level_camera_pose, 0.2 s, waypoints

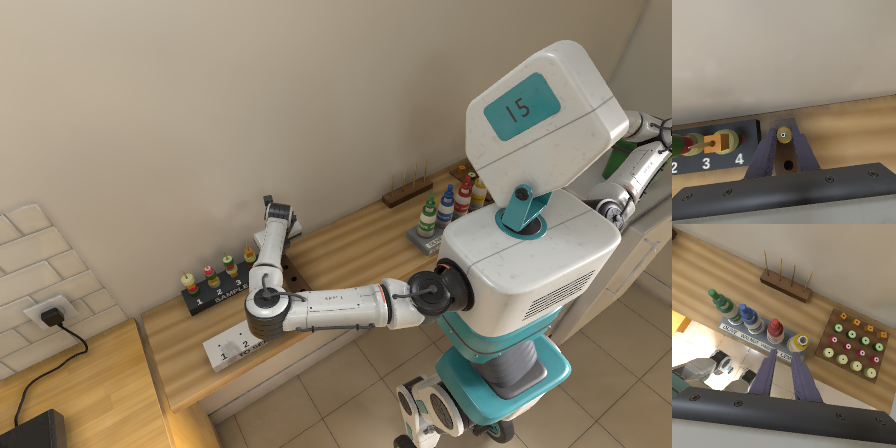R 449 733 916, -28 93 24, 64 0 76, 27. L -226 912 784, -20 93 32, 84 0 54, 28. Base. Camera 921, -3 71 70, 100 4 0
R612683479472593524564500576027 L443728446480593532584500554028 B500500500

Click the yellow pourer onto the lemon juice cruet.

R612683479471593524564500577027 L444723446480593531584500554000
